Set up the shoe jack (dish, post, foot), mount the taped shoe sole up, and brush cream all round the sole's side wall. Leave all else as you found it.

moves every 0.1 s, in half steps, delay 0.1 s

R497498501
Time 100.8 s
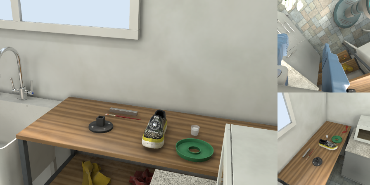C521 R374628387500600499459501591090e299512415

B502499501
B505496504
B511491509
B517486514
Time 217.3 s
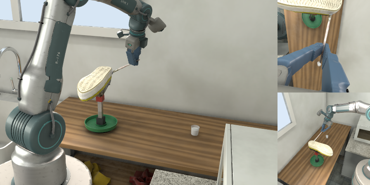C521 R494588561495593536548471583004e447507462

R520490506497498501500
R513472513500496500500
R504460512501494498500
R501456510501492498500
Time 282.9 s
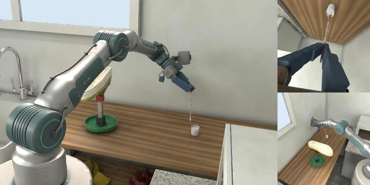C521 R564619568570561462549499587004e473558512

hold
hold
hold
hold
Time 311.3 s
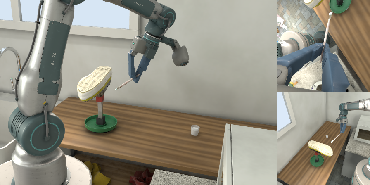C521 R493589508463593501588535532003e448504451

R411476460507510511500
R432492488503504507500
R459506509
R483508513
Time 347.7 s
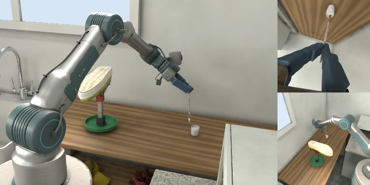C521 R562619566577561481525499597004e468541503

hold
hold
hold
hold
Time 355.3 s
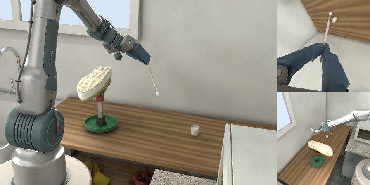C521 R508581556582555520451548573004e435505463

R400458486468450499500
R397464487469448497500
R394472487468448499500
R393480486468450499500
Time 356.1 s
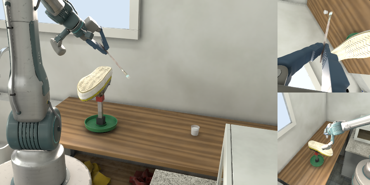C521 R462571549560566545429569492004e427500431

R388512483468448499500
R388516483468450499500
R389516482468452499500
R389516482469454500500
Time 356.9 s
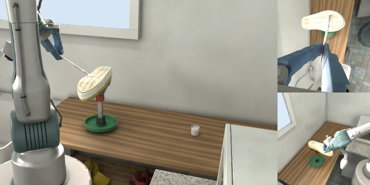C521 R414578541533583544460555427004e428500428

R407524479492490502500
R448526486496494502500
R491526492
R510514495
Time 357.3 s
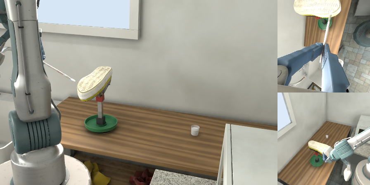C521 R399584538530585542465551421004e426500433

hold
hold
hold
R499498497
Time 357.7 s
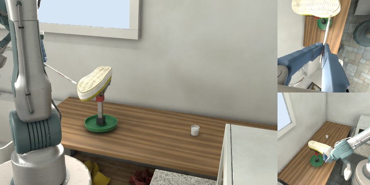C521 R400585538529586542465551421004e426500433

hold
hold
hold
hold
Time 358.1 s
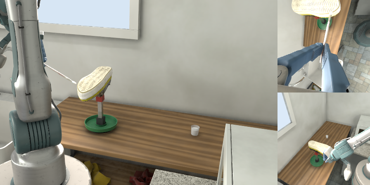C521 R400585538529586542465551421004e426500433

hold
hold
hold
hold
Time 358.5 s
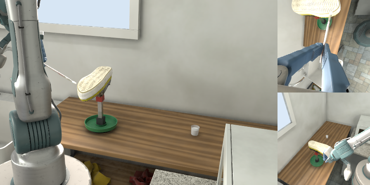C521 R400585538529586542465551421004e426500433

hold
hold
hold
hold
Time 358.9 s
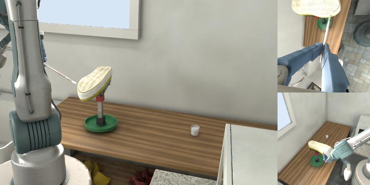C521 R400585538529586542465551421004e426500433

hold
hold
hold
hold
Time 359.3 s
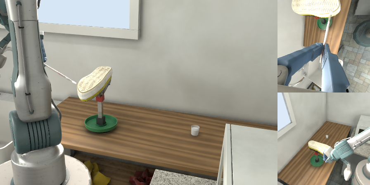C521 R400585538529586542465551421004e426500433

hold
hold
hold
hold
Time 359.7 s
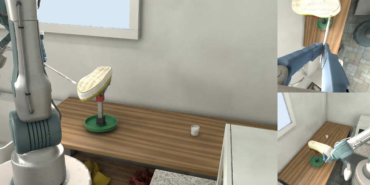C521 R400585538529586542465551421004e426500433

hold
hold
hold
hold
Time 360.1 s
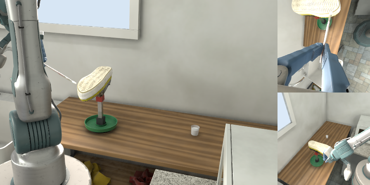C521 R400585538529586542465551421004e426500433

hold
hold
hold
hold
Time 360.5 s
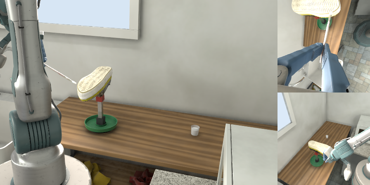C521 R400585538529586542465551421004e426500433

hold
hold
hold
hold
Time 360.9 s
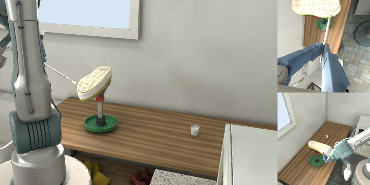C521 R400585538529586542465551421004e426500433

hold
hold
hold
hold
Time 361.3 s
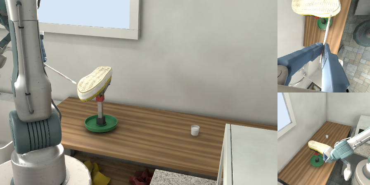C521 R400585538529586542465551421004e426500433

hold
hold
hold
hold
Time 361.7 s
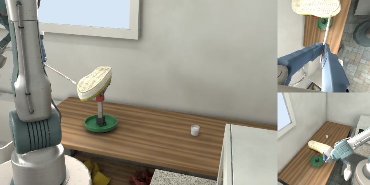C521 R400585538529586542465551421004e426500433

hold
hold
hold
hold
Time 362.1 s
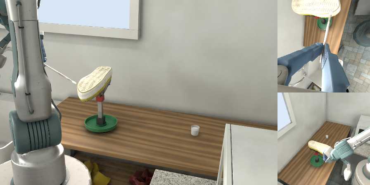C521 R400585538529586542465551421004e426500433

hold
hold
hold
hold
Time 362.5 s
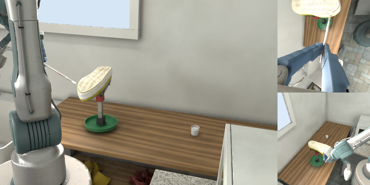C521 R400585538529586542465551421004e426500433

hold
hold
hold
hold
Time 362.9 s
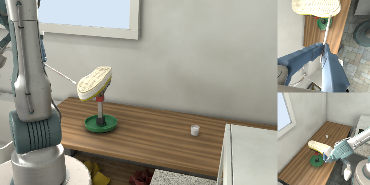C521 R400585538529586542465551421004e426500433

hold
hold
hold
hold
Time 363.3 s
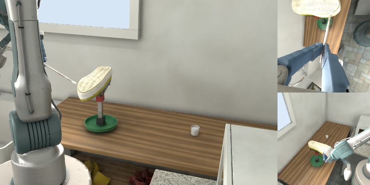C521 R400585538529586542465551421004e426500433

hold
hold
hold
hold
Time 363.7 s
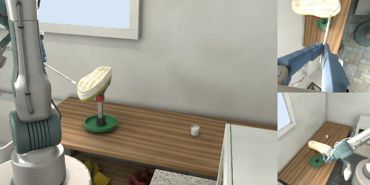C521 R400585538529586542465551421004e426500433

hold
hold
hold
hold
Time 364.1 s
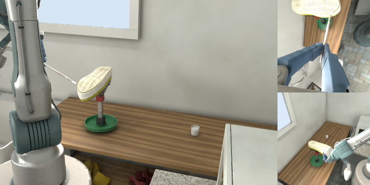C521 R400585538529586542465551421004e426500433

hold
hold
hold
hold
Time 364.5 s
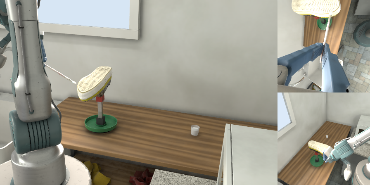C521 R400585538529586542465551421004e426500433

hold
hold
hold
hold
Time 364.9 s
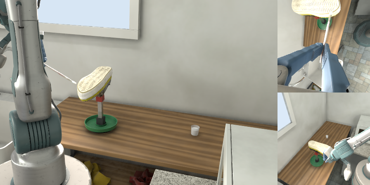C521 R400585538529586542465551421004e426500433

hold
hold
hold
hold
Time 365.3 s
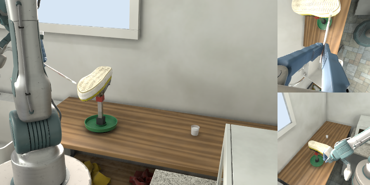C521 R400585538529586542465551421004e426500433

hold
hold
hold
hold
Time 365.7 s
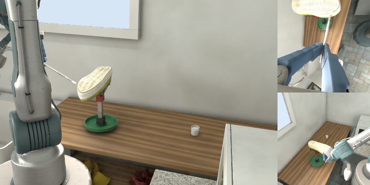C521 R400585538529586542465551421004e426500433

hold
hold
hold
hold
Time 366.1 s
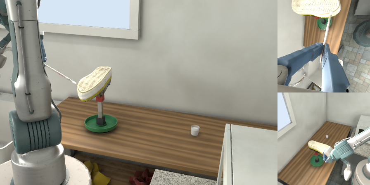C521 R400585538529586542465551421004e426500433

hold
hold
hold
hold
